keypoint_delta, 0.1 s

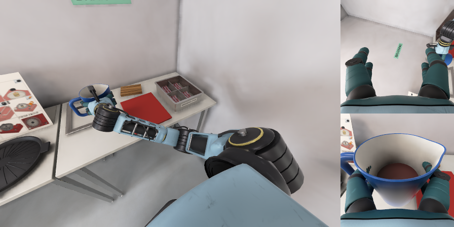R -328 341 406, -57 31 76, 80 0 60, 104, tips 18 -60 132, 19 60 132, -19 58 133, -19 -57 132. L -387 79 56, 40 -22 89, 28 95 12, 112, tips 19 66 131, 19 -66 131, -19 -66 131, -19 66 131. Base. Camera 535, 0 72 69, 100 0 0

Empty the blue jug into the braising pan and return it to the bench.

R540500534516501515495501492t500524503i500456501m500458500r500542500 L500500499r500500499 B500500500
